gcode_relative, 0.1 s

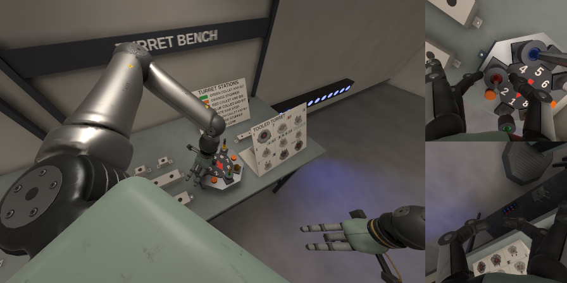R 372 -264 202, -3 5 -100, -51 86 6, 18, tips 0 -19 129, 23 102 129, 0 18 131, -23 102 129. L 397 273 121, 1 19 -98, 100 -1 1, 46, tips 0 33 145, 23 -96 135, 0 -31 147, -23 -94 136. Base. Head 32 50. Camera 120 41 751, 54 35 -77, 54 -84 0

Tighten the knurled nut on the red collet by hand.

T1 G91 G1 X0.0 Y0.0 Z0.0 A0.0 B0.0 C0.0 S18.2
T2 G91 G1 X-0.2 Y0.2 Z0.8 A-3.4 B0.2 C0.0 S46.3
T2 M100 (index) 0.0 -1.0 -0.5
T2 M100 (ring) 0.0 -1.3 -0.9
